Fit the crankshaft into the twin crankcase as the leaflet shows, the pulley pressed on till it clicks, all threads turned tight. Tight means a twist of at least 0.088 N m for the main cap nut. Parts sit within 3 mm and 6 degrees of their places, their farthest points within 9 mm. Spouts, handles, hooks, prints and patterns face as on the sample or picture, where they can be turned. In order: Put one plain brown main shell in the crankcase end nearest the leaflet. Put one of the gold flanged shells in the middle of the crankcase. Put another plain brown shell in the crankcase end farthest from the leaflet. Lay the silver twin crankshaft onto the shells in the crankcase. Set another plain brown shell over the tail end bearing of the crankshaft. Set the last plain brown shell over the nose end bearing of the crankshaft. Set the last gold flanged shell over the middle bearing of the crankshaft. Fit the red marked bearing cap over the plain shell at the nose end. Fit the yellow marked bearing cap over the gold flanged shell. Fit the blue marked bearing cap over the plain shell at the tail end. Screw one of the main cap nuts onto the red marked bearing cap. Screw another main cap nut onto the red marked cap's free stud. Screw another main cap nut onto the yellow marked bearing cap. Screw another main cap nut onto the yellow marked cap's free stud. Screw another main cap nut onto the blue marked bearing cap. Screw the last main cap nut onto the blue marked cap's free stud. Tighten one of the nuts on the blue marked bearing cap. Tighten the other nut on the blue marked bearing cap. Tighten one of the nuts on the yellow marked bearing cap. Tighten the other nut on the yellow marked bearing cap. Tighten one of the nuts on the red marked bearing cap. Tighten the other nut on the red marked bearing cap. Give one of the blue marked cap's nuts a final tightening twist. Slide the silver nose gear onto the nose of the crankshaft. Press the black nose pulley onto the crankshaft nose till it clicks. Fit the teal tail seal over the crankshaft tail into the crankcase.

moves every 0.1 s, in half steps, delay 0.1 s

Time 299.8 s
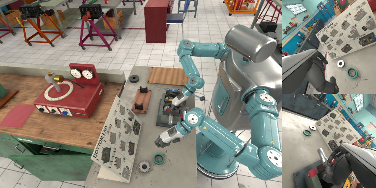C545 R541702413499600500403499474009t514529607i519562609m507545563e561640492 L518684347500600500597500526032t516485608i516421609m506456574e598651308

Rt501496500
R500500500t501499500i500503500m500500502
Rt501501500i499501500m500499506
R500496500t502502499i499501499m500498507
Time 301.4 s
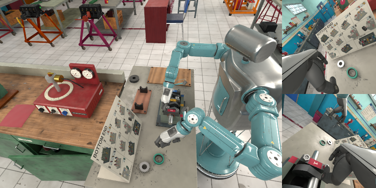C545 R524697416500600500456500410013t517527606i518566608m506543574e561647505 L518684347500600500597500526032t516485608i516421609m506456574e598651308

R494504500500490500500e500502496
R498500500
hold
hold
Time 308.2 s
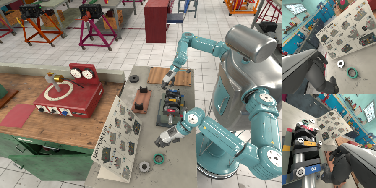C545 R532698462500600500413500450012t517528606i517566608m506544574e576650544 L518684347500600500597500526032t516485608i516421609m506456574e598651308

R500508500500532500500
R500510500502528500500
R500512500502520500500
R500516500500510500500
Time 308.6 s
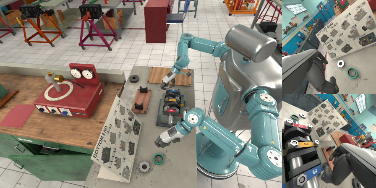C545 R532699462500600500405500468012t517528606i517566608m506544574e574651541 L518684347500600500597500526032t516485608i516421609m506456574e598651308

R500518500t500503500i500497500
R500512502t501505500i501495500
R500506500
R500502500t500501500i500495500
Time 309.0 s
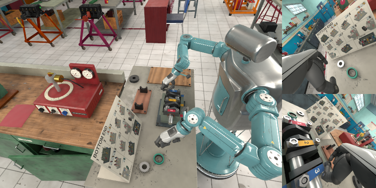C545 R532702462500600500404500471008t518530606i518563608m506544574e574653540 L518684347500600500597500526032t516485608i516421609m506456574e598651308

R500500500500502498500t500497500i500495500
R498500500500508498500i501495500e496492494
R500500500500518500500t500501499i500498499
R502500500500532502500t501507498i501495497m500500498
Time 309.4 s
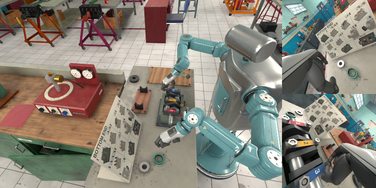C545 R532702462501600500403501475008t518528606i518559608m506544574e573652540 L518685347500600500597500526032t516485608i516421609m506456574e598651308

R502500500500544500500t501511496i501492495m500500497
R502500500500554500500t501511495i502490494m500500497
R500500500502562500500t502512495i502488494m500500497e472494448
R500500502502560500500m500500497
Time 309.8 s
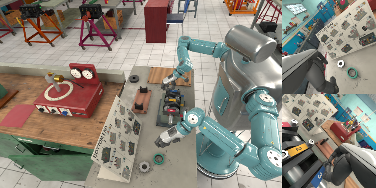C545 R532702462500600500400500509006t515531606i518561608m506544571e569652534 L518684347500600500597500526032t516485608i516421609m506456574e598651308

R500502502502550500500m500500497
R500502502500534500500m500500497e488496471
R502502504500522500500
R502502504500512500500t507512494m500500497e497484490
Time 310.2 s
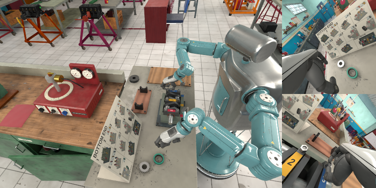C545 R532702461500600500408500539006t512531607i518561609m506544567e565651525 L518684347500600500597500526032t516485608i516421609m506456574e598651308

hold
hold
R502502506500502498500m500501498
hold
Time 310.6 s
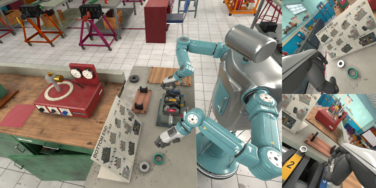C545 R532702461500600500409500542007t516531607i518561609m506544565e565649523 L518685347500600500597500526032t516485608i516421609m506456574e598651308

hold
Rt502506497i501493497
Rt500501500i500499500m500499501
Rt500499500i500501500
Rt500498500i500502500
R500502502t499497501i500503500
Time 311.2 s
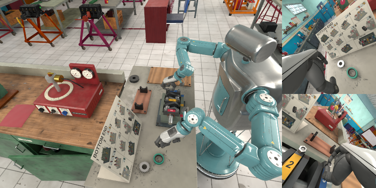C545 R532702462500600500410500543008t516530608i518562609m506544564e565649523 L518684347500600500597500526032t516485608i516421609m506456574e598651308

Rt499496501i500503500
Rt499495501i499504500
Rt500498499m500500503
Rt501501498i500502499m500500506
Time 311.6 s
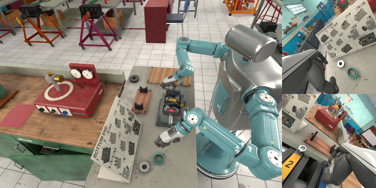C545 R532702462500600500410500543015t515525609i517566609m506544564e565649523 L518684347500600500597500526032t516485608i516421609m506456574e598651308

Ri500500499m500500506
R500494500t501502499m500500506
R500484500m500500504
R500476500t501501500m500500503e502476500
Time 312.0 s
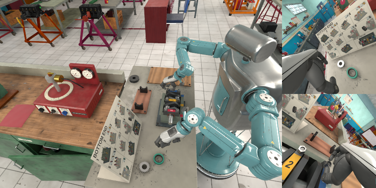C545 R532701462500600500410500543013t516527607i517566608m506544572e565649524 L518684347500600500597500526032t516485608i516421609m506456574e598651308

R500474500e502470496
R500480500e502476496
R500490500
hold
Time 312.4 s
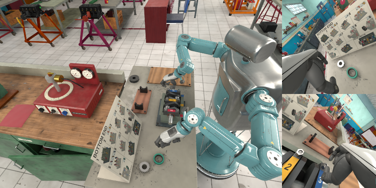C545 R532697462500600500410500543013t517527607i517566608m506544574e565644523 L518684347500600500597500526032t516485608i516421609m506456574e598651308

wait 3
Lt500500501i500499502m500500501
Lt501504507i500493509m499499511
Lt503513514i502484515m498486534
Lt500522514i504478513m499463547
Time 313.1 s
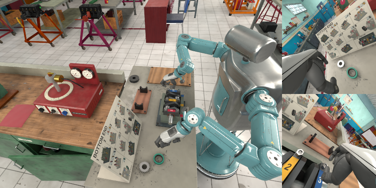C545 R532697462500600500410500543013t517527607i517566608m506544574e565644523 L518684347500600500597500526033t516486610i516419612m506457577e598651308

Lt497522508i507483506m501442538
Lt500515502m502455518
Lt499506499i504497499m502473502
Lt500502500i502498500m501487500
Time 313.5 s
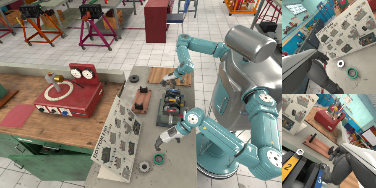C545 R532697462500600500410500543013t517527607i517566608m506544574e565644523 L518684347500600500597500526096t516511623i522396624m506403626e598651308

Lm500492500
Lt499501500m500496500
hold
hold
R495492520500494500500 L490516497500496500500t500490501i500505501m500505500
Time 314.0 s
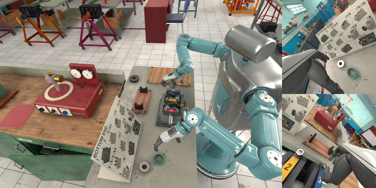C545 R532697462500600500410500543013t517527607i517566608m506544574e565644523 L518684347500600500597500526096t515512623i524394624m507394625e598651308

R489484545500488500500 L476534496500494500500t500488501i500511501m500511500
R483478569500482500500 L459556493500490500500t500489501i500512501m500512500
R480476588500476500500 L447570490500484500500i500505500m500505500
R479474596500474500500e567492595 L441582488500482500500t500497500i500504500m500505500
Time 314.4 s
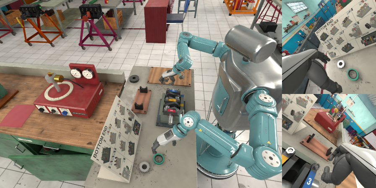C545 R530694470500600500406500535013t517527607i517566608m506544574e570643533 L513691346500600500595499530083t515501624i524405626m506403625e595653309

R479472598500474500500 L437588489498482502500t500495500i500501500m500501500
R479472598500474500500 L437590487498482502500t500498500m500502500
R479474592500474500500 L437590487500482502500t500497500i500501500m500501500
R483478573500480500500 L437584487500482502500t500501500m500502500e451528542
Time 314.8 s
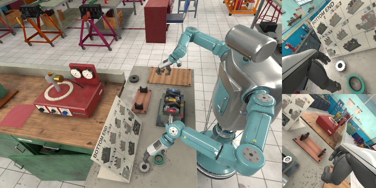C545 R526688491500600500401500517013t517527607i517566608m506544574e585643552 L500709343501600500590499543075t515497624i524407626m506407625e585658315

R490484551500486500500 L443578488500484502500e453526544
R494490527500492500500 L457560491500488502500
R497496508 L471542494500490500500
L484518495
